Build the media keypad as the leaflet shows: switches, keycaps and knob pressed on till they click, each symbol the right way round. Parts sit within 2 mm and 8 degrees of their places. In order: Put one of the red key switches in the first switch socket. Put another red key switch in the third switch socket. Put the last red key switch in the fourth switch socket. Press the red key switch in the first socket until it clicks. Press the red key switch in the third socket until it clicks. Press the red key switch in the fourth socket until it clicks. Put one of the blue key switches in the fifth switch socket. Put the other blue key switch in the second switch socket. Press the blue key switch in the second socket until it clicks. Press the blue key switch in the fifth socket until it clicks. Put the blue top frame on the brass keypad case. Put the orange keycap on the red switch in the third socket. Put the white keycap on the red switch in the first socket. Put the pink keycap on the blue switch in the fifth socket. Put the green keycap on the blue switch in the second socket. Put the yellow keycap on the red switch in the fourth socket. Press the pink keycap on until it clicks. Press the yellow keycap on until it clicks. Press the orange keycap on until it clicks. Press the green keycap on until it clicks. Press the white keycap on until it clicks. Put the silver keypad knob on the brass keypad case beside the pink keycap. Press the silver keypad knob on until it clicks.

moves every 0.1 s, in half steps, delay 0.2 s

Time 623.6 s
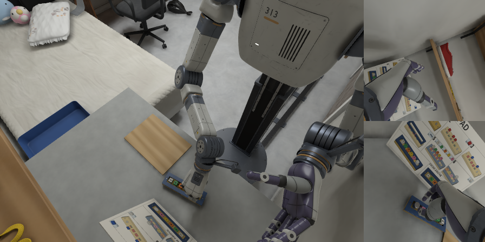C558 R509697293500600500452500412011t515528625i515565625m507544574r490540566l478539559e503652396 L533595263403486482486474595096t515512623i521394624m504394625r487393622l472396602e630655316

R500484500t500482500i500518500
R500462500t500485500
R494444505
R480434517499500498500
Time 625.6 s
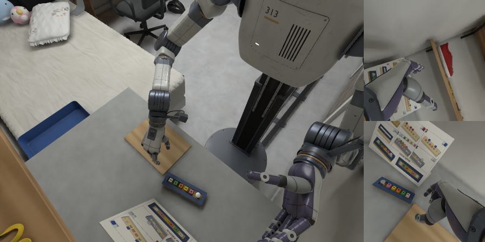C558 R477681325518598490452500412037t515511625i515583625m507544574r490540566l478539559e481640435 L533595263403486482486474595096t515512623i521394624m504394625r487393622l472396602e630655316

hold
hold
hold
hold
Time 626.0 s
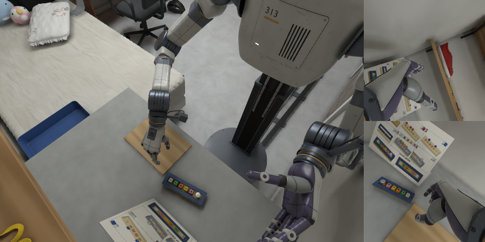C558 R477681325518598490452500412037t515511625i515583625m507544574r490540566l478539559e481640435 L533595263403486482486474595096t515512623i521394624m504394625r487393622l472396602e630655316

hold
hold
hold
hold
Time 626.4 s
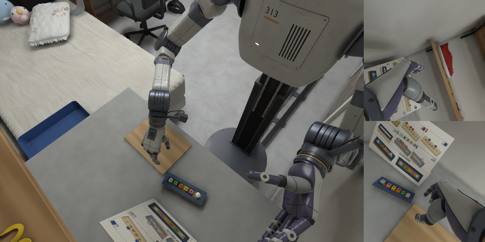C558 R477681325518598490452500412037t515511625i515583625m507544574r490540566l478539559e481640435 L533595263403486482486474595096t515512623i521394624m504394625r487393622l472396602e630655316

done
